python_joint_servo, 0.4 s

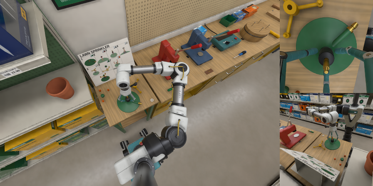R joints 102 45 -89 113 -83 93 95, 439 -113 65, 0 0 -100, -89 46 0, 48, tips 0 -31 200, 26 15 199, -27 15 200. Torso joints 304. Camera 94 -37 907, 37 -20 -91, -48 -88 0
arm.servo_j([1.782, 0.783, -1.562, 1.967, -1.444, 1.631, 1.660])
arm.gripper.move(0.048)
arm.move_thumb(0.000, -0.031, 0.200)
arm.move_index(0.026, 0.015, 0.199)
arm.move_middle(-0.027, 0.015, 0.200)
torso.move(0.304)

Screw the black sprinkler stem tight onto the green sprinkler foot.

arm.servo_j([1.743, 0.780, -1.517, 1.961, -1.457, 1.660, 0.646])
